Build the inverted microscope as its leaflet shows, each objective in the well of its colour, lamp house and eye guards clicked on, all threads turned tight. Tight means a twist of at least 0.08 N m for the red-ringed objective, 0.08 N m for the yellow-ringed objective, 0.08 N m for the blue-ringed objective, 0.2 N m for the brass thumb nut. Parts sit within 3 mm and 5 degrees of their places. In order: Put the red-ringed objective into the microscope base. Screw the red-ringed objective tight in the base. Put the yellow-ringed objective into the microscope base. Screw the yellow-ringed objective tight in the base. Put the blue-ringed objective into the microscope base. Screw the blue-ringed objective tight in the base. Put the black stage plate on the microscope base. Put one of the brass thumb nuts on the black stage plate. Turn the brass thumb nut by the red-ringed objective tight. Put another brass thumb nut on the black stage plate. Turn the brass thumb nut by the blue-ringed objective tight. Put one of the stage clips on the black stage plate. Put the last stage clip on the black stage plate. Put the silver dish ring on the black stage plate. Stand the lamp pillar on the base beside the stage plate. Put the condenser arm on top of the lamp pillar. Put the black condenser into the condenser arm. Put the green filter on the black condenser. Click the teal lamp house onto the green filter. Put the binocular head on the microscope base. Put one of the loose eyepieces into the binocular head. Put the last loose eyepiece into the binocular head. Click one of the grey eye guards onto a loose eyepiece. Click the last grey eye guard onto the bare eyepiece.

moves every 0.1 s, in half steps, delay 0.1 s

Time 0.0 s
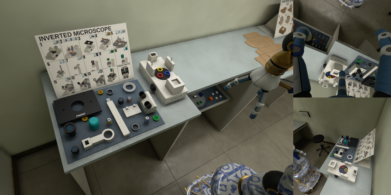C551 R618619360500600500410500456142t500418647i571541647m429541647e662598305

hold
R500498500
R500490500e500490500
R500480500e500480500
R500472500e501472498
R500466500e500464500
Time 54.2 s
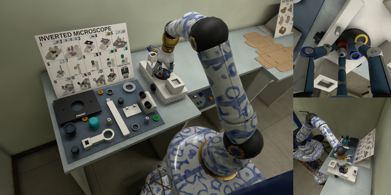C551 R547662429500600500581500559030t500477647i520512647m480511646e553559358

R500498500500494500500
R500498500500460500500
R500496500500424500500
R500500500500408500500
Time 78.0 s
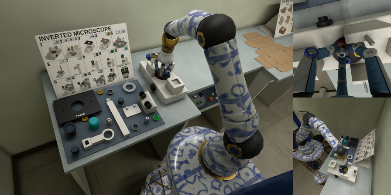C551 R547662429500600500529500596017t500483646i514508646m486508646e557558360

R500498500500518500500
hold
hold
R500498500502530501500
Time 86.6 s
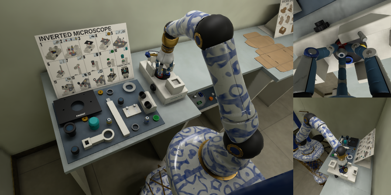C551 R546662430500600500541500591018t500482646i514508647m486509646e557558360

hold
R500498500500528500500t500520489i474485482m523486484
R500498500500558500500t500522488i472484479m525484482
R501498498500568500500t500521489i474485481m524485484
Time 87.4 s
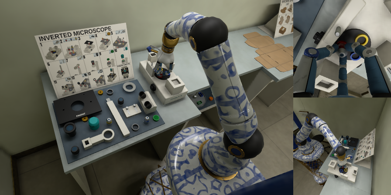C551 R547662429500600500581500559017t500483646i515506647m487510646e553560358

Rt500523487i468486477m524481481
R500498500500502500500m524480481
R500498500500512500500m523480481
R500498500500520500500i468487478
R500498500500516500500
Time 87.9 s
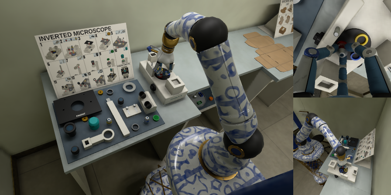C551 R547662429500600500584500554017t500483646i515506647m487510646e552560358

hold
hold
R500498500500512500500
R500498500500522500500m522479481
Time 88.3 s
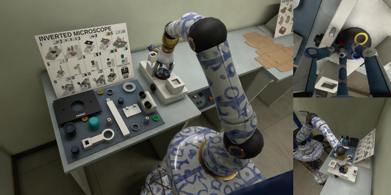C551 R547662429500600500587500549017t500483646i515506647m487510646e552560358

R500498500500516500500t501523487i467489477
hold
R499498502t501523487m520477482
hold
R499498502500504500500
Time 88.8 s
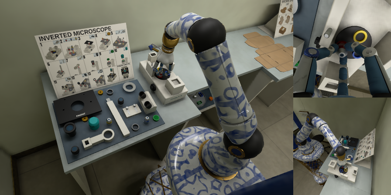C551 R547662429500600500591500542017t500483646i516505647m488510646e552560358

R499498502500514500500t501523487i466491477m520476482e489506495
R499498502500524500500
R499498502501518498500
Rt501523487i465493477m519474481
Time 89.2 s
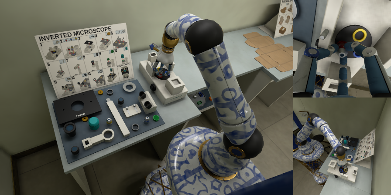C551 R547662429500600500595500532017t500483646i516505647m488511646e550561357

hold
Rt501523487i464494477
Rt501517491i471492483m518481486
Rt500506498i490498496m506493497
R499496502t500499500i501500500m499500500
Rt500499500i501501500
Rt500498500i501501500m498500500
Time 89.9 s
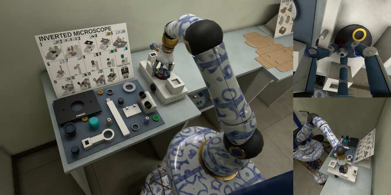C551 R547662429500600500595500532022t500481647i519505647m487512646e550561357

Rt500498499i501502499m498500499
Rt500494499i505505499m494502499
Rt500492499i505507499m493501500
Rt500492500i503506500
Rt500492501i500503500m496500501
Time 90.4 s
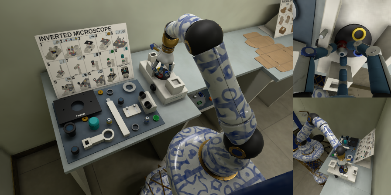C551 R547662429500600501595500531029t500478645i522509646m482513645e550561357

Ri499501500
hold
Rt500495501m499499500
R496498503t500496501
R496494503t500496502
R496472503t500497502
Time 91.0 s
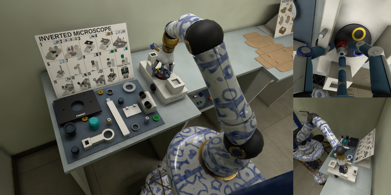C551 R547661429500600500595500531036t500472646i522512646m478512646e550561357

R495450497
R474440472499496502500t500500501
R450442443497492501500t500502500
R432462420498488499500t500504499
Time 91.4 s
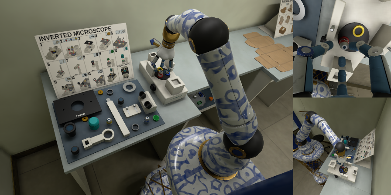C551 R542651425499600500594500534037t500470648i522512646m478512646e551554349

R422486409499486497500t500504498
R418496407498486499500t500503499
R419498405499484502500
R419500405500482500500t500501500
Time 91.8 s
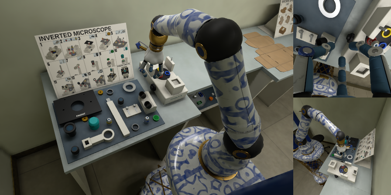C551 R525647405500600500590500543035t500474647i522512646m478512646e550549334

R419500405498482499500
R419500405498482499500
R419498405499482502500e485502453
R419500405499482502500
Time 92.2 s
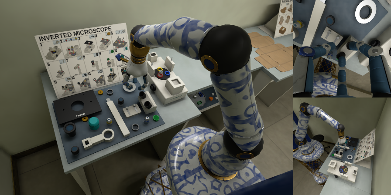C551 R507647384500600501583499556034t500475647i522512646m478512646e548548323

R418504407497484501500
R423520412497486501500
R432542420500486500500
R456568448500488500500
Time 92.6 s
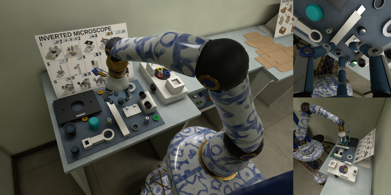C551 R491649366500600500577500564034t500475647i522512646m478512646e544550317

R482582478499490502500
R497572496
R500550500499498502500
R500526500
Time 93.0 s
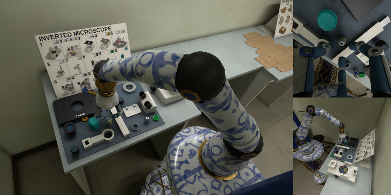C551 R484667359500600500572500570034t500475647i522512646m478512646e535558316

R501508503
hold
hold
R503504499
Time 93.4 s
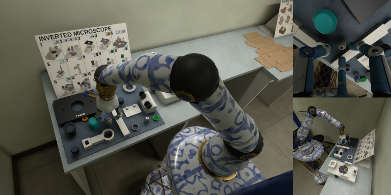C551 R484669359500600500572500570034t500475647i522512646m478512646e535558317

R503510499
R504514497502498501500
R502514496
R501512498
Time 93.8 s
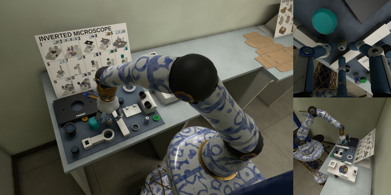C551 R485671359500600500571500571034t500475647i522512646m478512646e534559316

R502514501
R500516500
R500518500
R500514500
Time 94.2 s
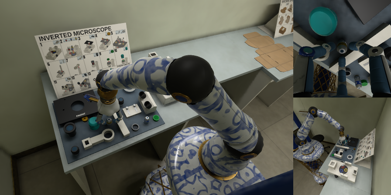C551 R485674359500600500571500570034t500475647i522512646m478512646e533560317

R500508500
hold
hold
hold
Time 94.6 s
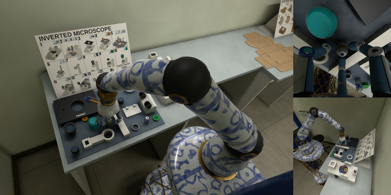C551 R485676359500600500571500571034t500475647i522512646m478512646e532561317

Rt500505500i495498500m504498500
Rt500511500i490495500m509495500
Rt500511500i490495500m510495500
Rt500503499i496498499m504498499
Rt500506496i491495495m509495495
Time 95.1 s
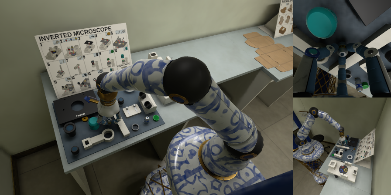C551 R485676359500600501571500571020t500483647i516509648m484509647e532561317

Rt500511493i484491490m515491490
Rt500514493i482489489m518490489
Rm517491490
R502496501i483490490
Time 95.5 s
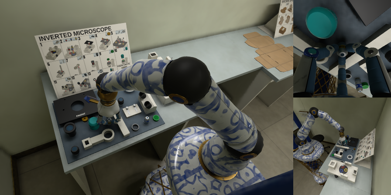C551 R485676359500600501571500571018t500483646i515508646m485508646e532561317

R500492500
R500476500500498500500
R500454500500494500500
R502424501500476500500
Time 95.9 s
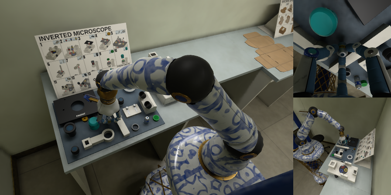C551 R485673359500600501570500571018t500483646i515508646m485508646e533560317

R502396501501448498500
R504388506501428498500
R510392516500422500500
R524410534498420499500
